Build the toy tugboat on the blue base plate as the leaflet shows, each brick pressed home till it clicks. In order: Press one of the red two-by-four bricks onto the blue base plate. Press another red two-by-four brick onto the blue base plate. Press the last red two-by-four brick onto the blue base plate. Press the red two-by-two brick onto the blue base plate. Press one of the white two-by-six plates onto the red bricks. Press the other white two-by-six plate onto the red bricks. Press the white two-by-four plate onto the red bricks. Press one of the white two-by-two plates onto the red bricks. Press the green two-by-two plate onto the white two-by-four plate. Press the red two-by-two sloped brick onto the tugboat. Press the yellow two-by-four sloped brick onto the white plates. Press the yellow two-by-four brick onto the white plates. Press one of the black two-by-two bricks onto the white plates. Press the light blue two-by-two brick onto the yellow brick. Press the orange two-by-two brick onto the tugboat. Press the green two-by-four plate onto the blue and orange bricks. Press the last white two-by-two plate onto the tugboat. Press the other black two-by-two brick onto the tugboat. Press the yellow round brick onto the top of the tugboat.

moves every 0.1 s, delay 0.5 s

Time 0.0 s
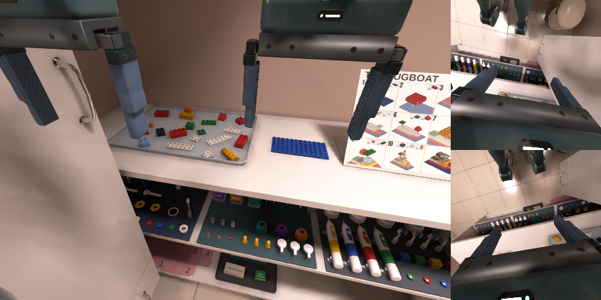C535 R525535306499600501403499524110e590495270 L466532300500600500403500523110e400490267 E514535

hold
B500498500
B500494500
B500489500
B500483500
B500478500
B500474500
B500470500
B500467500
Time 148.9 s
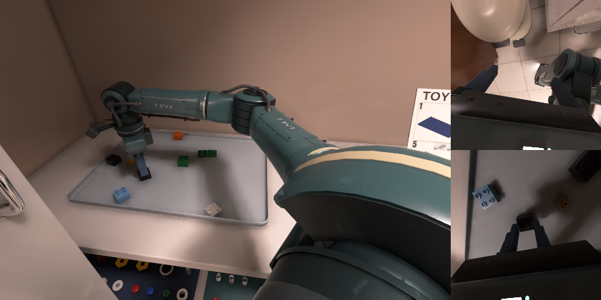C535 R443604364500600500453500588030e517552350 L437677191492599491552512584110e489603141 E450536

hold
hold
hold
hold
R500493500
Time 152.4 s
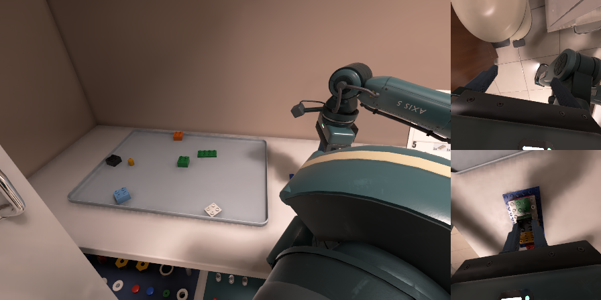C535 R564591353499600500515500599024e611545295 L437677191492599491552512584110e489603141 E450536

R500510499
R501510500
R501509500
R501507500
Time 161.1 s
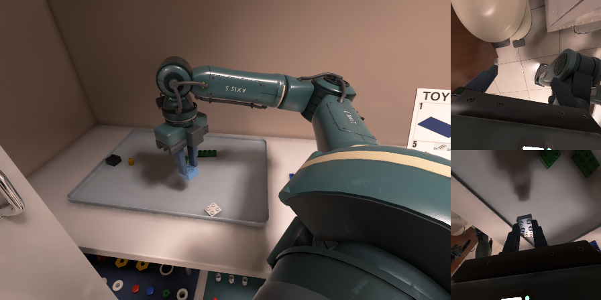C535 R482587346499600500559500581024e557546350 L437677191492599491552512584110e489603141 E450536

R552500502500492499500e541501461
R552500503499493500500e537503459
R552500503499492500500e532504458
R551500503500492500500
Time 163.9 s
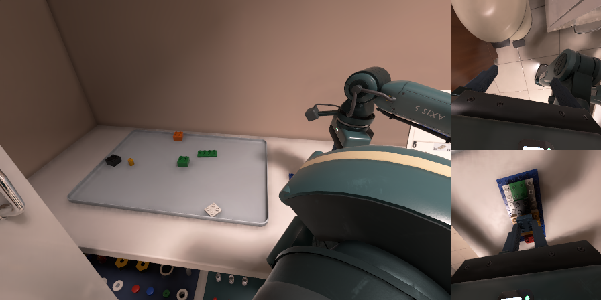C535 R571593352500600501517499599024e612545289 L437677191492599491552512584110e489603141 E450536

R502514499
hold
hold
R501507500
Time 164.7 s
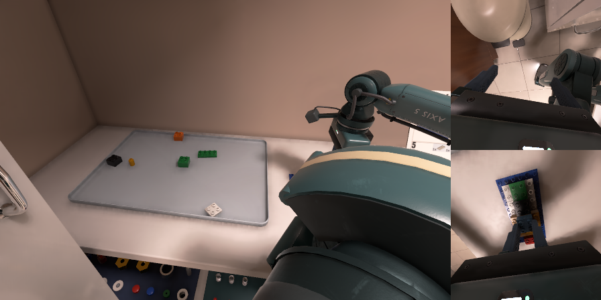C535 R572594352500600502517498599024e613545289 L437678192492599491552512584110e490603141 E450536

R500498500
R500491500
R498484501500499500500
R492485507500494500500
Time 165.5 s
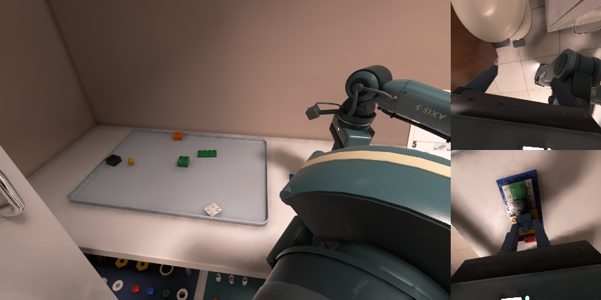C535 R571591352500600501517499599030e612545288 L437677191492599491552512584110e489603141 E450536

R485500516500481500500e493503521
R484501515500482500500e492502521
R485501514500483500500
R491501509500489500500
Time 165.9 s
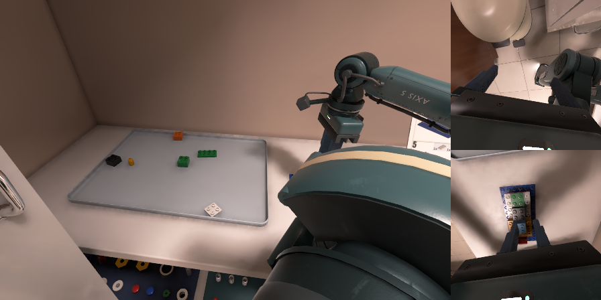C535 R566587357500600500499500600030e610544296 L437677191492599491552512584110e489603141 E450536

hold
hold
hold
R500500500
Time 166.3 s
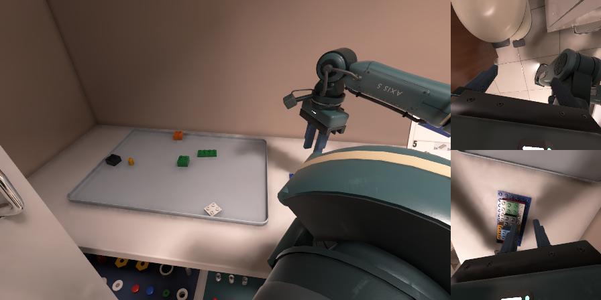C535 R559586364500600500471500596030e607544306 L437677191492599491552512584110e489603141 E450536

hold
B500500504
B500500517
B500500534
B500500549
B500500560
B500500566
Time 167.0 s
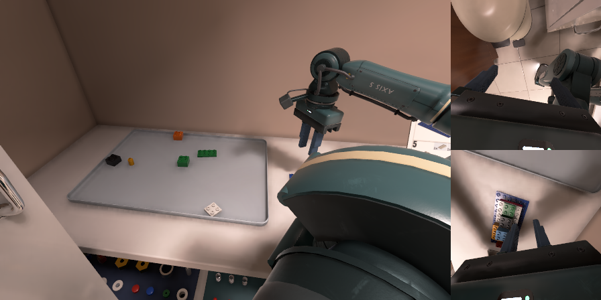C535 R557587365500600500465500594030e606544309 L437677191492599491552512584110e489602141 E450536

B500500566
B500500560
B501501549
B501501534
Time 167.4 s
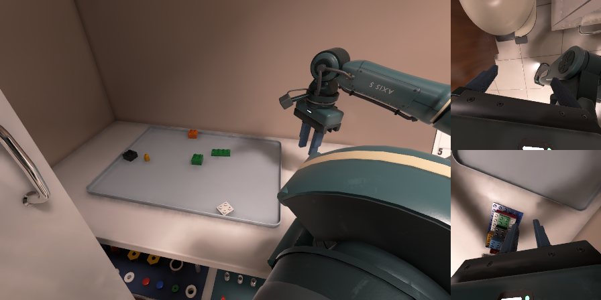C535 R557587365500600500465500594030e606544309 L437677191492599491552512584110e489602141 E450536

B500500517
hold
hold
hold
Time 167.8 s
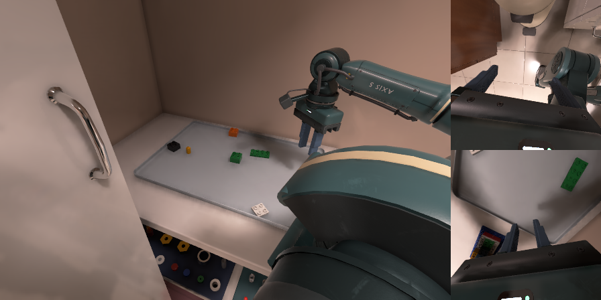C535 R557587365500600500465500594030e606544309 L437677191492599491552512584110e489602141 E450536

hold
R494500512500495500500
R487500525500491500500
R480500536500487500500
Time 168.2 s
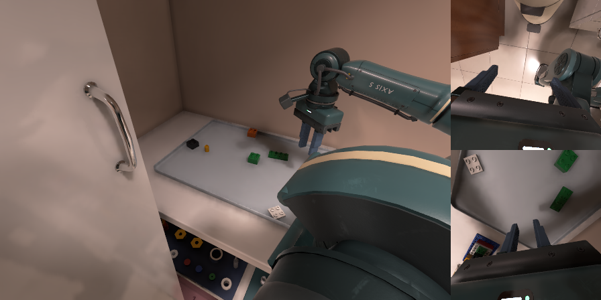C535 R557587365500600500465500594030e605544309 L437677191492599491552512584110e489602141 E450536

R478500541500485500500
R477500544500484500500
R477501544500483500500
R476501544501483500500
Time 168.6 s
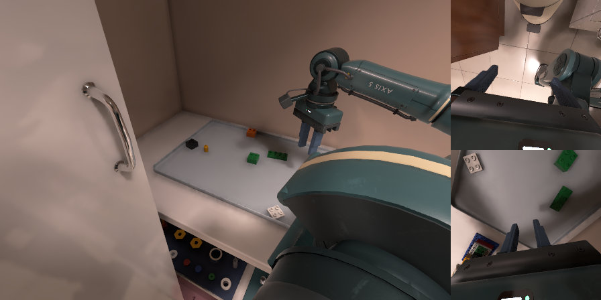C535 R557587366500600500464500593030e605544311 L437677191492599491552512584110e489603141 E450536

R476502543501484500500
R477505543501484500500
R478508543501484500500
R478514542500483500500
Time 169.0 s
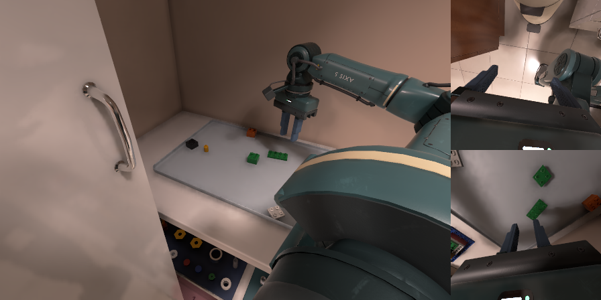C535 R547586384500600499444501583030e594544327 L437677191492599491552512584110e489602141 E450536

R479519539500484500500e452501522
R484523532501486500500
R489522524502488500500
R494515513501493500500
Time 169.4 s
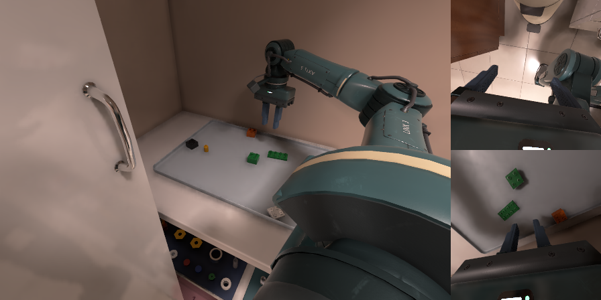C535 R537588403500600499425500567030e577546341 L437677191492599491552512584110e489602141 E450536

R498506505
hold
hold
hold
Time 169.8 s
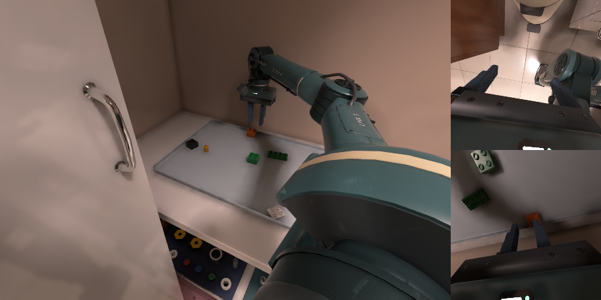C535 R528595419500600499412500548030e557548350 L437677191492599491552512584110e489602141 E450536

hold
R501500500
hold
hold
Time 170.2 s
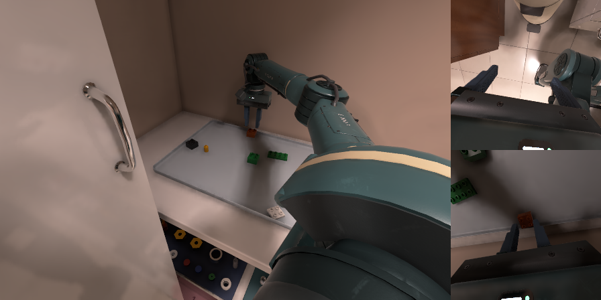C535 R527599422500600499409500542030e552549351 L437677191492599491552512584110e489603141 E450536

hold
R500505501
R501511501500501500500
R500513501500502500500
R500510501
R499507500
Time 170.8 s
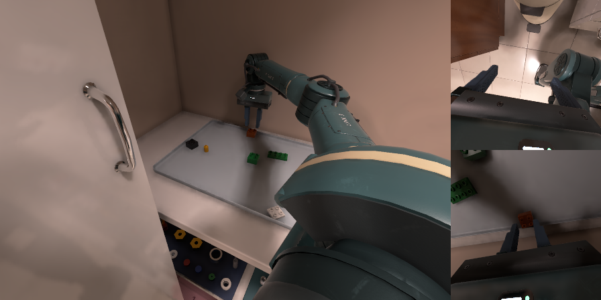C535 R527599422500600500409500542030e552549351 L437677191492599491552512584110e489603141 E450536

R500504500
hold
hold
R500500500500500500483
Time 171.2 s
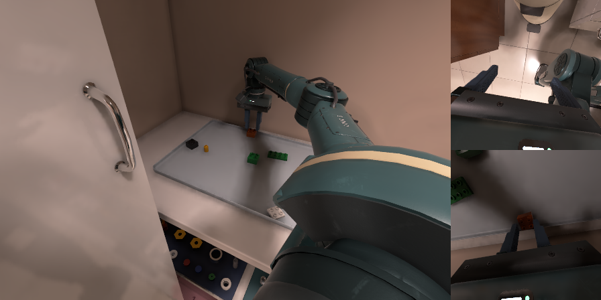C535 R527603422500600500410500543030e551550351 L437677191492599491552512584110e489603141 E450536

hold
hold
hold
hold
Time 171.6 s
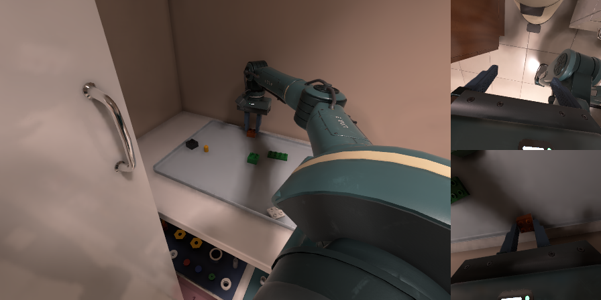C535 R527605422500600500410500544030e551551351 L437677191492599491552512584110e489603141 E450536

hold
R500493500
R501483499500501500500
R504469493500508500500
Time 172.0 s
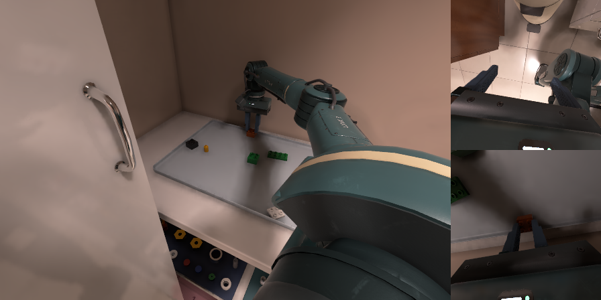C535 R527605422500600500410500544025e551551351 L437677191492599491552512584110e489603141 E450536

R508461485500515500500
R515462473500519500500
R522469463500522500500
R526479457499524500500
R527487454499524500500
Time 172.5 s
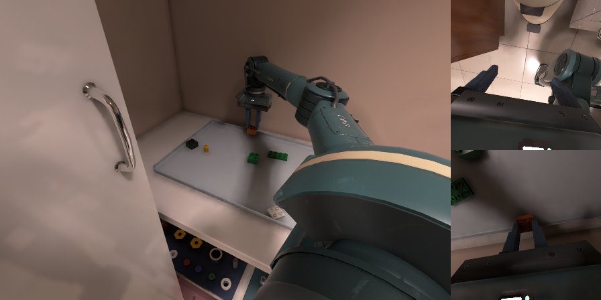C535 R527600422500600500411500545024e552549351 L437677191492599491552512584110e489603141 E450536

R528493452499523500500
R528497451499523500500
R528499451499524500500e540500463
R528500451499524500500
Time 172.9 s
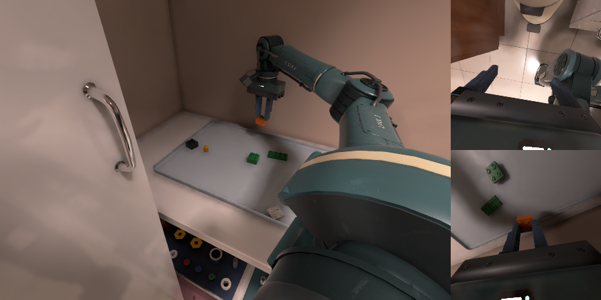C535 R535585409500600501429499570024e568546346 L437677191492599491552512584110e489603141 E450536

R528500451499524500500
R528501451499524500500e531491451
R528501452499523500500e528482446
R528500452499523500500
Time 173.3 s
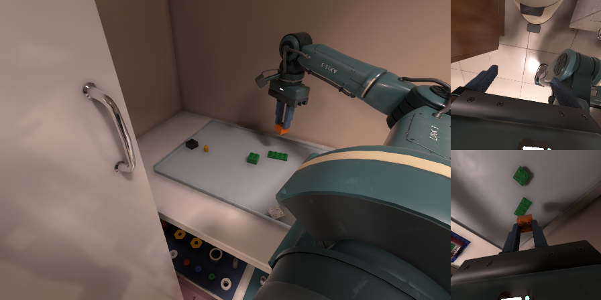C535 R547582389500600501457500590024e589545332 L437677191492599491552512584110e489603141 E450536

R525499457500521500500
R520500465500518501500
R511501479499510501500
R504501493499503500500
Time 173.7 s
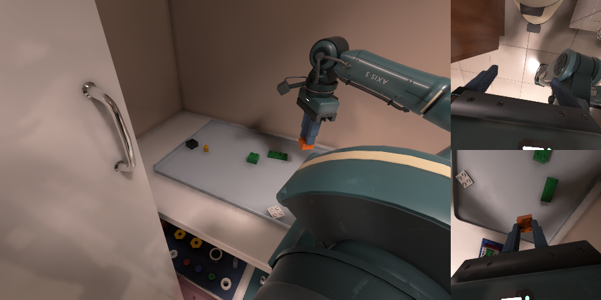C535 R559582368500600500491500600024e603543313 L437677191492599491552512584110e489602141 E450536

hold
hold
B500500499
B500500490
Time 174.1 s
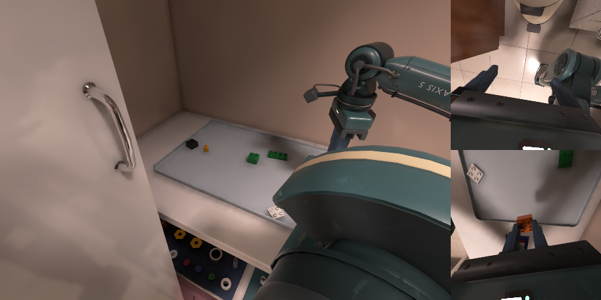C535 R569582351500600501520500598024e611539292 L437677191492599491552512584110e489603141 E450536

B500500474
B500500456
B500500443
B500500437
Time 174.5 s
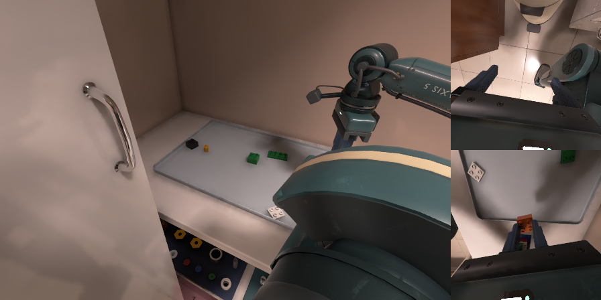C535 R570582351500600500521500598024e612539290 L437677191492599491552512584110e489603141 E450536

B500500437
B500500443
B500500454
B500500471
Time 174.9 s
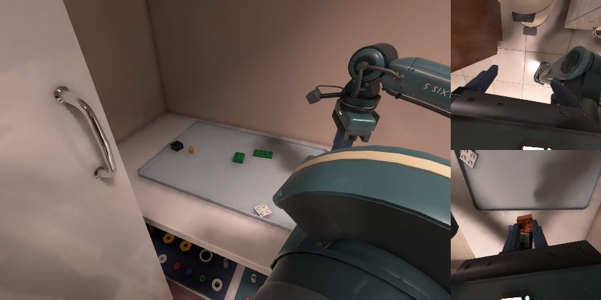C535 R570582351500600500521500598024e610539292 L437677191492599491552512584110e491603140 E450536

B500500488
hold
hold
hold
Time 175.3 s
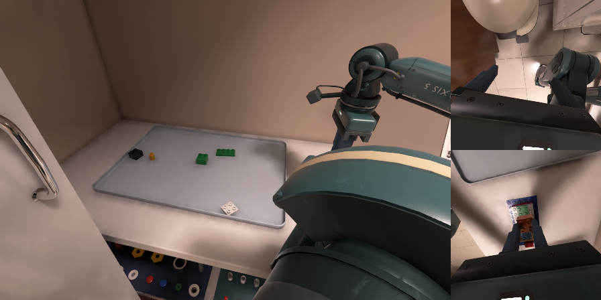C535 R570582351500600500521500598024e610539291 L437677191492599491552512584110e491603140 E450536

hold
R499504499
R497509499
R497511499500500501500
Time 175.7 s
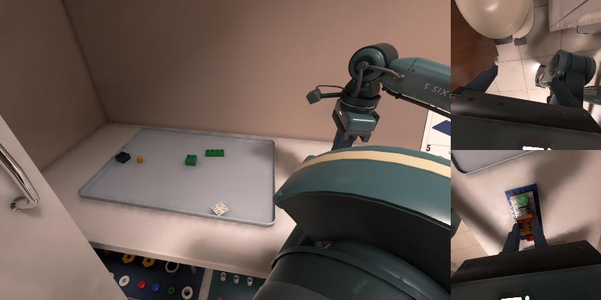C535 R569582351500600500521500598024e612539290 L437677191492599491552512584110e489603141 E450536

R498511499
R499511499
R499511500
R500510500
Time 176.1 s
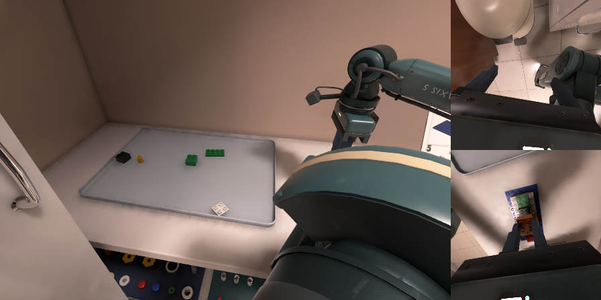C535 R569583350500600500521500598024e612539290 L437677191492599491552512584110e489603141 E450536

R501509500
R501507500
R501506500
R500503499
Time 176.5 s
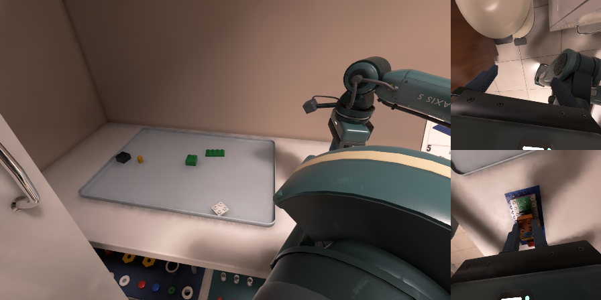C535 R568588350499600500521501598024e612540289 L437677191492599491552512584110e489603141 E450536

hold
R500501500
R501501501
R501504501
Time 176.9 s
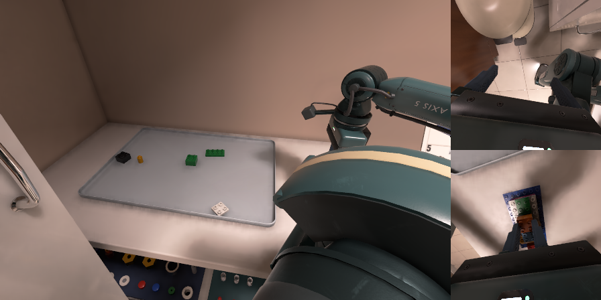C535 R568592350499600500521500598024e612540289 L437677191492599491552512584110e489603141 E450536

R501507500
R501509500
R501511500e501506499
R502512500e501506499
R502515500
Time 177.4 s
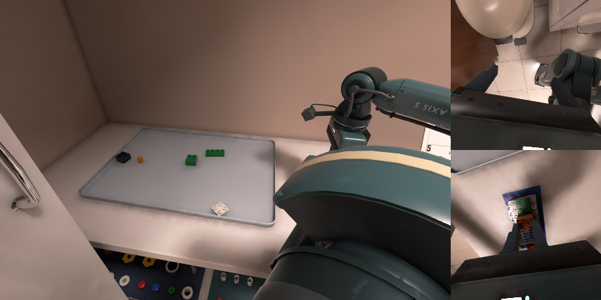C535 R569592350499600500521500598024e612540289 L437677191492599491552512584110e489603141 E450536

hold
hold
hold
R501508500
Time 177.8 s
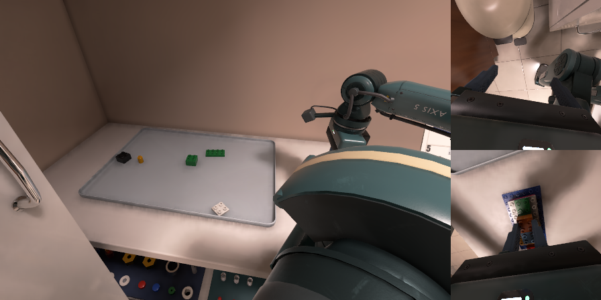C535 R569593351499600500521500598025e612541289 L437677192492599491552512584110e490603141 E450536

R501501500499499500510
R500500499499499500506
hold
hold
R500498500
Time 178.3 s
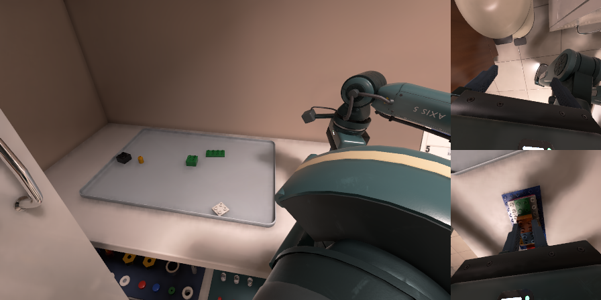C535 R569594351499600501521499598025e613541289 L437678192492599491552512584110e490603142 E450536

R500491501
R497484502
R483486510500499500500
R466491519500498500500e490501540
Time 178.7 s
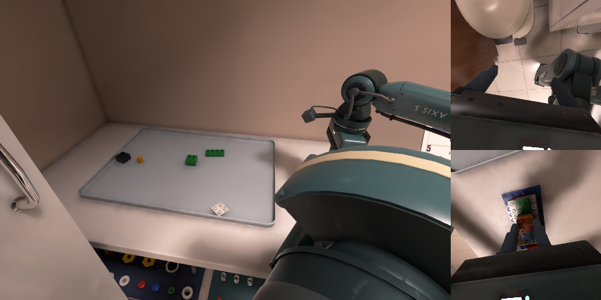C535 R569594350499600500520500598031e612541288 L437677191492599491552512584110e489603141 E450536

R456496525500497500500
R453498526500497500500
R453499527500497500500
R453500527500496500500
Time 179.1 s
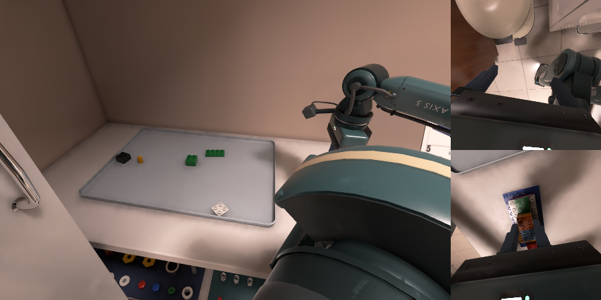C535 R568590350499600500520500598031e612540289 L437677191492599491552512584110e489603141 E450536

R453500527501496500500
R453500527501497500500
R452501527500497500500
R452502526500496500500
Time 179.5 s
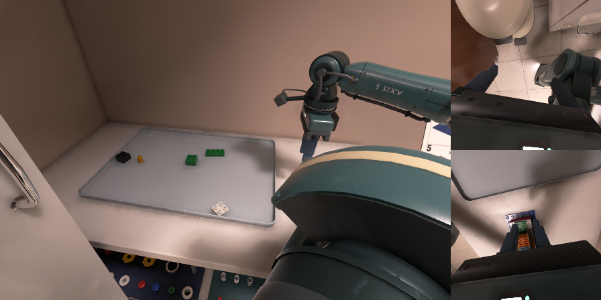C535 R551587360499600500516501599031e606540308 L437677191492599491552512584110e489602141 E450536

R453504526501496500500
R453507526501496500500
R455513526501496500500e455508525
R457518524501497500500e457507519
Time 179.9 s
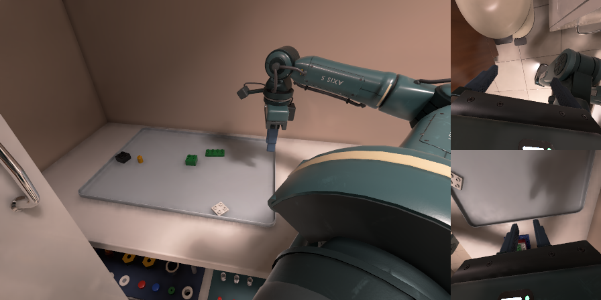C535 R533587370499600500511501599031e592543329 L437677191492599491552512584110e489602141 E450536

R465523520501497500500e465507513
R474526515501497500500
R487517509
R496506503
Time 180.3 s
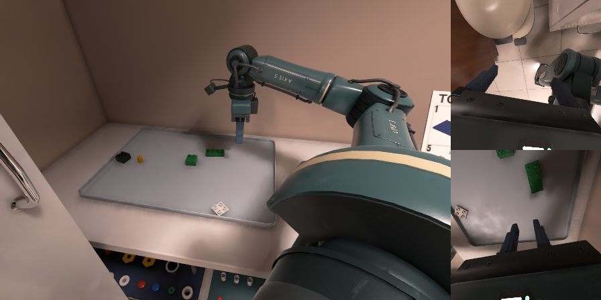C535 R510588382500600499505501600031e572548344 L437677191492599491552512584110e489602141 E450536

hold
hold
R501509500
R501518500500499500500
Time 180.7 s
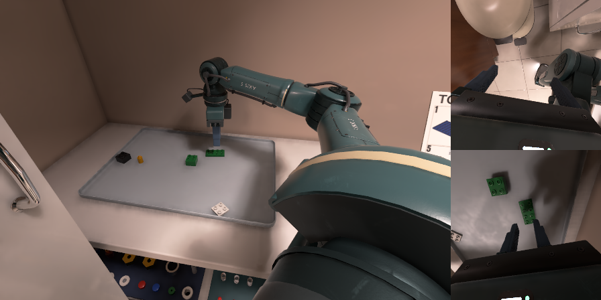C535 R494598391500600499501501600031e556552350 L437677191492599491552512584110e489603141 E450536

R500521501
R500517501
R500511500
R500505500
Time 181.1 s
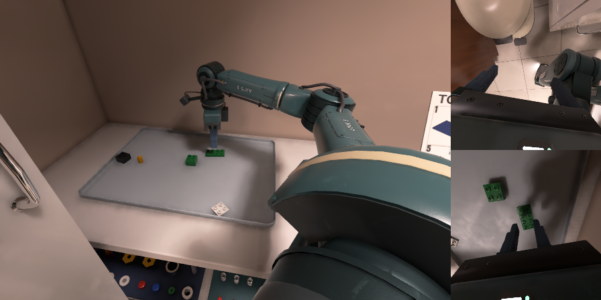C535 R493599392500600500501500600031e555552350 L437677191492599491552512584110e489603141 E450536

hold
hold
R500500500500500500483
hold
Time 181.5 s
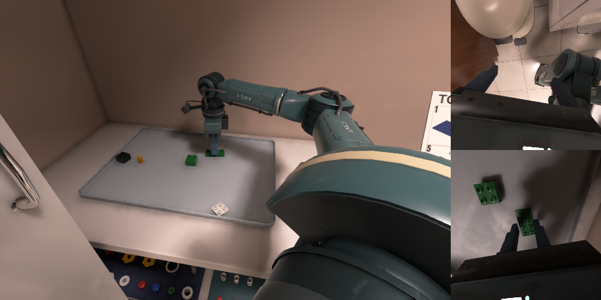C535 R493607392500600500500500600031e556554350 L437677191492599491552512584110e489603141 E450536

hold
hold
hold
hold
hold
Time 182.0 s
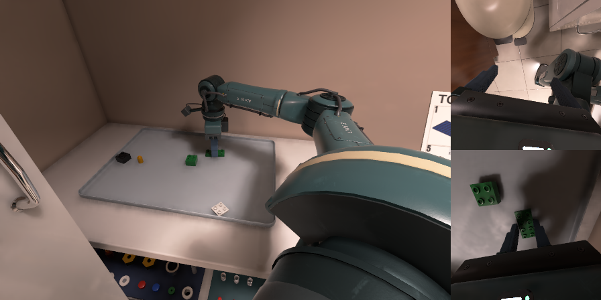C535 R493608392500600500500500600030e556554350 L437677191492599491552512584110e489603141 E450536

hold
R500493500
R502483499500501500500
R508470496500509500500
R515461492500517500500
R527462486500523500500
R537469481499527500500
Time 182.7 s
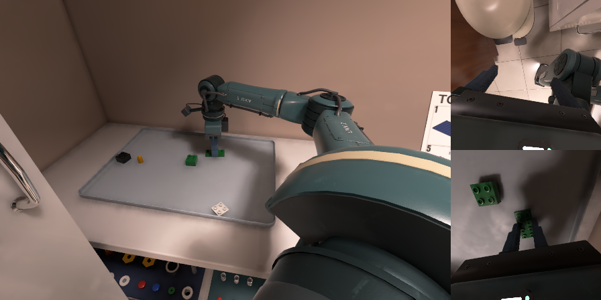C535 R493608392500600500500500600024e556554350 L437677191492599491552512584110e489603141 E450536

R544479477499528500500
R547487475500528499500
R548493474500528499500
R548497474499528500500
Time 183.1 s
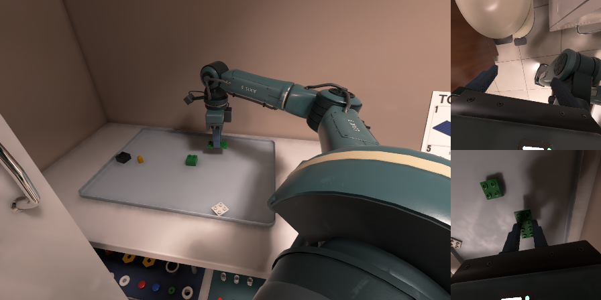C535 R496597390500600500512500599024e559551349 L437677191492599491552512584110e489603141 E450536

R549500474499528500500e542491463
R549500474499528500500
R548500475500528500500
R549500475500528499500
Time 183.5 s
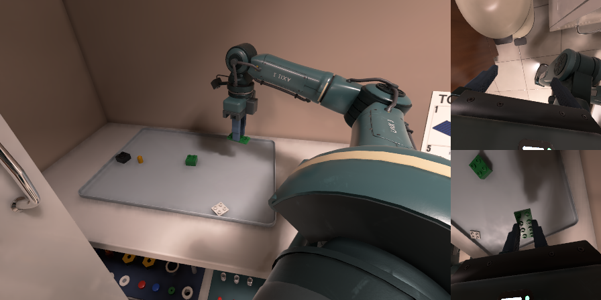C535 R514586381500600501551499586024e577547341 L437677191492599491552512584110e489603141 E450536

R548501474499528499500e527495453
R548501474499528500500
R548503475500527500500
R548504475500527500500
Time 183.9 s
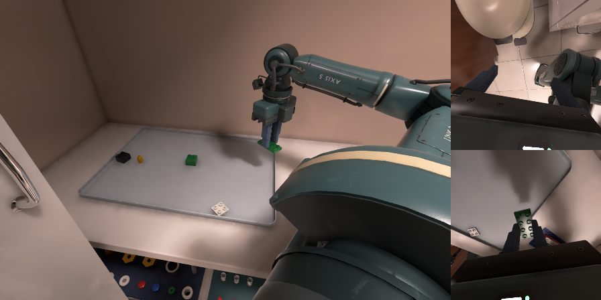C535 R535585370499600500582500558024e595542325 L437677191492599491552512584110e489603141 E450536

R542506478500525499500e510501456
R534508482500520499500
R520505490500511500500
R507502496500504500500
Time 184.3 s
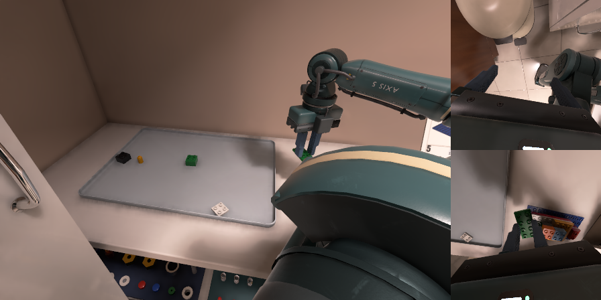C535 R556586359500600500598500519024e607540304 L437677191492599491552512584110e489603141 E450536

hold
hold
hold
hold
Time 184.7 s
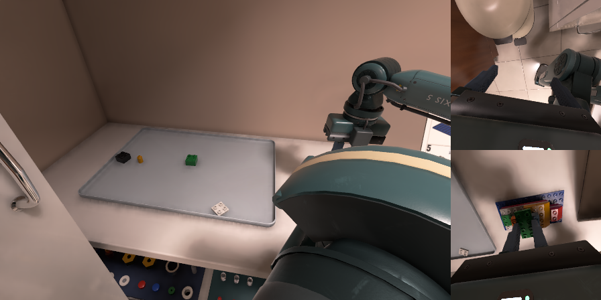C535 R575589350500600500598500483024e612539285 L437677191492599491552512584110e489603141 E450536

R500501499
R501503499500500501500
R501504499
R500503500
R499502500
R498501501
